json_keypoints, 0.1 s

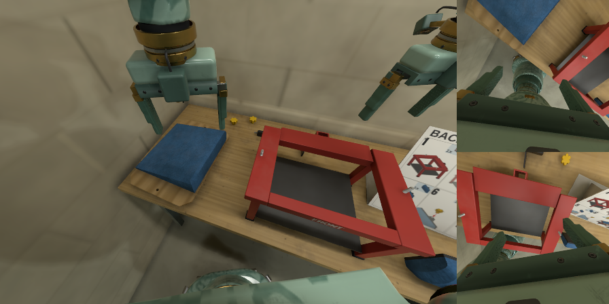R 414 -392 357, 0 0 -100, 0 -100 0, 110. L 410 39 366, 0 0 -100, 0 -100 0, 110. Base. Camera 176 -9 564, 62 -7 -78, -11 -99 0
{"right": {"points": [414.3, -391.7, 476.8, 414.0, -326.8, 356.8, 414.1, -456.8, 356.8]}, "left": {"points": [410.0, 39.4, 485.7, 409.9, -25.6, 365.7, 409.9, 104.4, 365.7]}, "base": [0.0, 0.0, 0.000]}

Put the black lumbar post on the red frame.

{"right": {"points": [413.8, -391.0, 477.1, 413.8, -326.1, 357.1, 413.8, -456.1, 357.2]}, "left": {"points": [409.8, 40.1, 485.7, 409.7, -24.9, 365.7, 409.7, 105.1, 365.7]}, "base": [20.5, -37.5, 0.110]}
